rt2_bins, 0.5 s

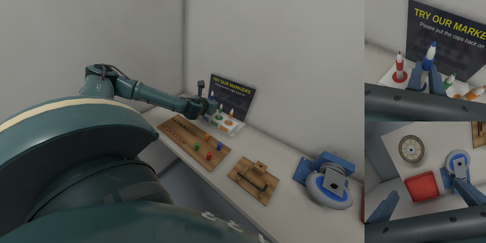R 508 -204 266, 0 0 -100, 0 100 0, 110. L 541 416 114, 88 31 -35, 33 -94 0, 15. Base. Head 51 41. Camera 82 66 478, 47 59 -66, 78 -62 0

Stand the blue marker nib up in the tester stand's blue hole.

0 128 128 128 128 128 128 0 138 131 116 129 124 128 255 128 128 128 128 128
